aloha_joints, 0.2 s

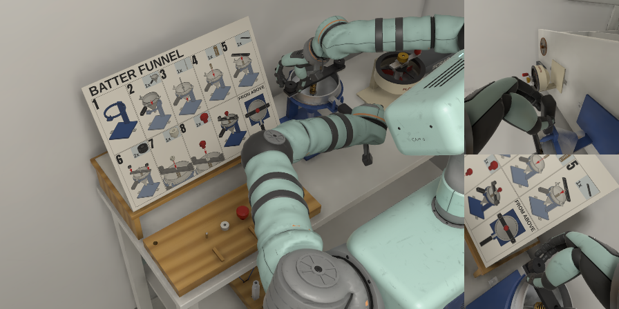R joints 77 57 -78 87 84 -56 51, 596 -192 220, -1 -1 -100, 94 33 -1, 29, tips 12 19 104, 21 61 106, 5 61 106. L joints 91 -5 -93 70 41 -51 37, 444 -270 186, 71 0 -70, 0 100 0, 18, tips 12 -24 104, 17 -55 105, 4 -56 105. Torso joints 330. Base. Camera -239 542 1230, 55 -37 -75, -57 -82 -1
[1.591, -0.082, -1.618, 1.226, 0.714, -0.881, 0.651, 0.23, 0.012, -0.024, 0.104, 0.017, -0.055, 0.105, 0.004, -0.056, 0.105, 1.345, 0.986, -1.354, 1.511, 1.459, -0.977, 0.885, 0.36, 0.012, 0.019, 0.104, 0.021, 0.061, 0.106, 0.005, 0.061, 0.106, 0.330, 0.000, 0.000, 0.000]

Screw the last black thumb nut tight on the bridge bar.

[1.592, -0.081, -1.618, 1.228, 0.716, -0.884, 0.651, 0.05, 0.014, -0.048, 0.094, 0.017, -0.037, 0.098, 0.004, -0.047, 0.101, 1.273, 0.958, -1.224, 1.335, 1.908, -0.965, 0.032, 0.37, 0.012, 0.019, 0.104, 0.021, 0.061, 0.106, 0.005, 0.061, 0.106, 0.330, 0.000, 0.000, 0.000]
